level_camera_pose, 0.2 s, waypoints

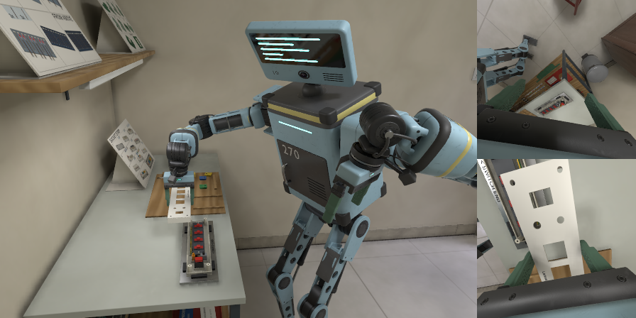R -217 601 1114, -1 100 0, -99 -1 -13, 79. L 241 352 639, -17 97 19, -74 0 -67, 110. Base. Camera 715, 1 35 94, 100 -2 0
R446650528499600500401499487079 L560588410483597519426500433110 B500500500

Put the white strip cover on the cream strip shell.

R453650518500600500401500487070
